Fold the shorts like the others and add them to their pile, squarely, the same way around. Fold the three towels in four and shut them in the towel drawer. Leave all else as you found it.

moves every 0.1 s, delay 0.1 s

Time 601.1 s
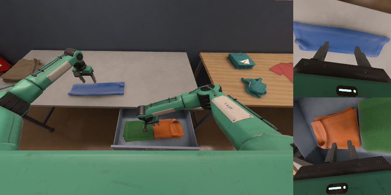C555 R522699330544590500410544501028e577603324 L396649391500600500400500499070e371590301 E500554

R523499501500501510500
hold
R500500499500500500500
hold
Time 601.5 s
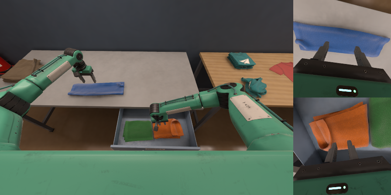C555 R531699331530595500405530502028e593599322 L395648391500600500400500499070e370590301 E500554

R501499499500501500522
R501500498502507500500
R501500498504513501500
R501501498505516501500
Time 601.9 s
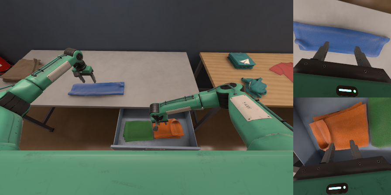C555 R531699330531595499405531509050e594600321 L396649391500600500400500499070e370590301 E500554

R501501499505516501500
R501502498505516501500
R501502499505516501500e503504496
R502503498505516501500
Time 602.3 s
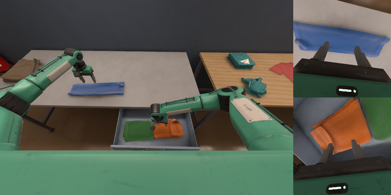C555 R531700330529596499409528531050e595602319 L396649391500600500400500499070e370590301 E500554

R502504498505516501500
R501504498505516501500
R501504499505516502500
R502505498505516502500e504506495
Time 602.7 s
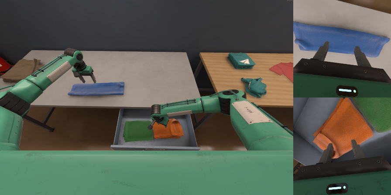C555 R531702330528596499419524554050e597605317 L395649391500600500400500499070e370590301 E500554

R503505498505516501500e503505496
R502504498505516501500
R502504498505517501500
R502505498504516501500
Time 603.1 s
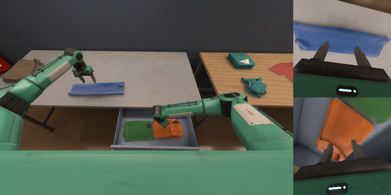C555 R532704330526597499434518573050e599608315 L396649391500600500400500499070e370590301 E500554

R502506498504516502500
R503508497504516502500
R503509497504516502500e503507493
R503509497504516502500
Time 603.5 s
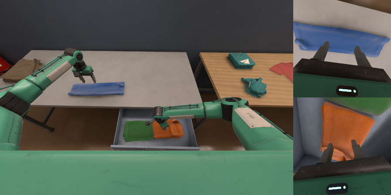C555 R532707329523597499454512588050e601612311 L395649391500600500400500499070e370590301 E500554

R504510497504517502500
R505510497504517502500
R506510497504516502500
R507510498503516502500
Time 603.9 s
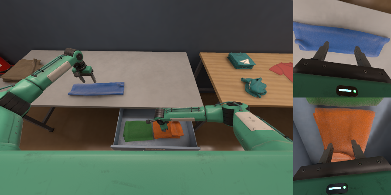C555 R534712328520598499480505598050e604616306 L395649391500600500400500499070e370590301 E500554

R509509499503516502500
R518507499503512501500e514510482
R526505499502507501500
R520503498501503501500
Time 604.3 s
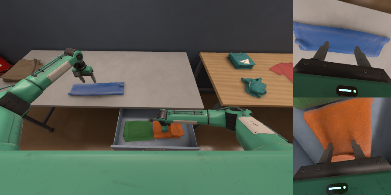C555 R538715328518598499499501600050e607619301 L396649391500600500400500499070e370590301 E500554

R508501499501501500500
hold
hold
R506499500
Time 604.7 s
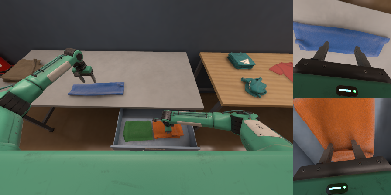C555 R543716328518598500502500600050e611619298 L395649391500600500400500499070e370590301 E500554

R512499500
R514499499
R513499499
R514499499
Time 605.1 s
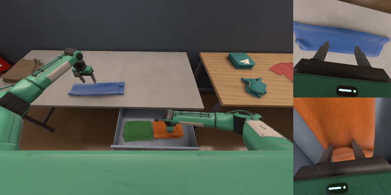C555 R547716328518598500502500600050e613618297 L395649391500600500400500499070e370590301 E500554

R514499499
R513499499
R514499500
R514500500e508494499
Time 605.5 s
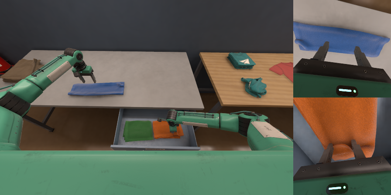C555 R553716328518598500502500600050e618617295 L395649391500600500400500499070e370590301 E500554

R514500499e507494499
R514499499e507495498
R514499499
R514499499500500499500
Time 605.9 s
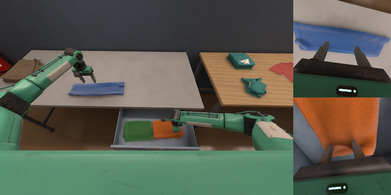C555 R559716328518598500502500600050e622614293 L395649391500600500400500499070e370590301 E500554

R514500499500500498500
R514500499500500498500
R514500499500500498500
R514499499501500498500
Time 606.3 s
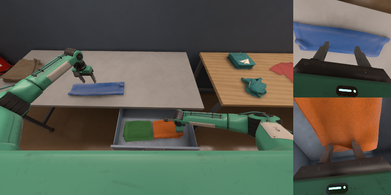C555 R565716328520598500502500600050e625613292 L395649391500600500400500499070e370590301 E500554

R515499499501500497500
R514499499
R513500499500500498500
R508500499e501497502
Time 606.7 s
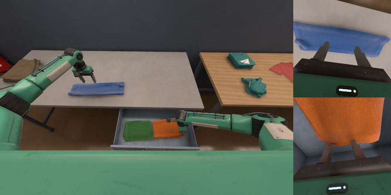C555 R570716328523597500502499600050e627612291 L395649391500600500400500499070e370590301 E500554

hold
R500499500
hold
hold
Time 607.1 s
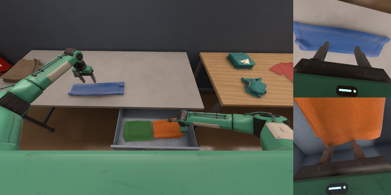C555 R572716328524597500502499600050e627611291 L395649391500600500400500499070e370590301 E500554

hold
R501482499500501500500
R502465499500500500500
R502458499499497502500e517478500
R503459497498494503500e518476499
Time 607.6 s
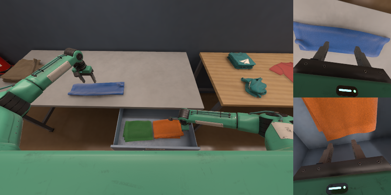C555 R573705327523597500500500600050e632605290 L395649391500600500400500499070e370590301 E500554

R504459496498492504500e519475495
R505459495498491505500e519475493
R506459495498491505500
R506462494498492505500
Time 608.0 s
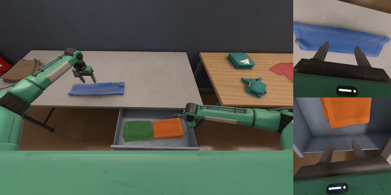C555 R574689326517599500489502599050e639597288 L395649391500600500400500499070e370590301 E500554

R504476495499495503500
hold
hold
hold
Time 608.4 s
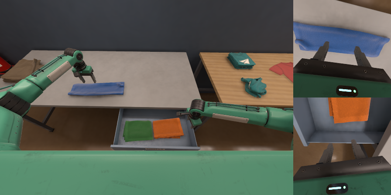C555 R576681325514599500483502598050e644591285 L395649391500600500400500499070e370590301 E500554

hold
R501499499
R506495497500497500500 L500505503
R515487492499493501500 L499517510500499500500
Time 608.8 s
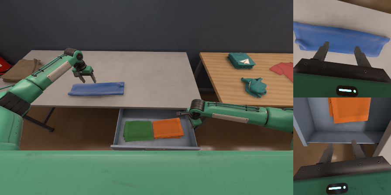C555 R577681325514599500481503598050e645590284 L395650392500600500400500499070e371590302 E500554

R521481489499490502500 L500525515500498500500
R524479489499488503500 L500527516500498501500
R523479488498488503500 L500525514
R523479487498488502500 L499524511500499501500
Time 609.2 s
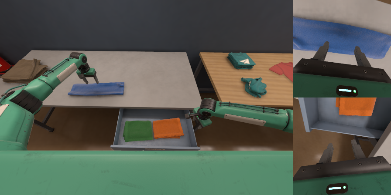C555 R585673321511599500467503594050e651584277 L395660398500600499400500497070e377593306 E500554

R523479487499489502500 L498523509501498500500
R523480487499489502500 L499523507501498500500
R523480487499488503500 L499521504
R523480488499488503500 L500520502
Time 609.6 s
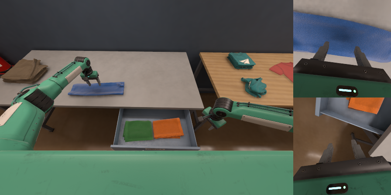C555 R596664315507600500449503586050e659572261 L395671402500600500400500495070e386597311 E500554

R524480488499489503500 L500519501
R523480488499489503500 L500518500
R523480488499488503500 L500516500
R523480487500488503500 L499515500
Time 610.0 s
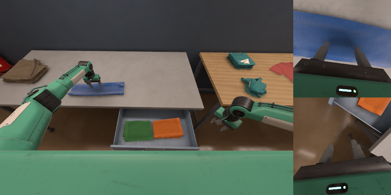C555 R605656311503600500437502577050e662565251 L395679403500600500400500495070e390600313 E500554

R518484490500491502500 L500511500
R508492495 L500505499
hold
hold
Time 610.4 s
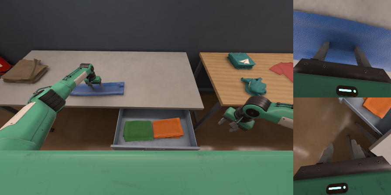C555 R611651308500600500429500570050e663558241 L395683403500600500400500495070e393601314 E500554

hold
hold
hold
R499499498 L498499498
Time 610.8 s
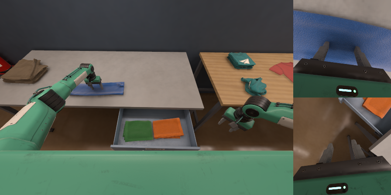C555 R611651308500600500429500570050e663559241 L395683403500600500400500495070e393601314 E500554

R498499498
hold
hold
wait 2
L500501499
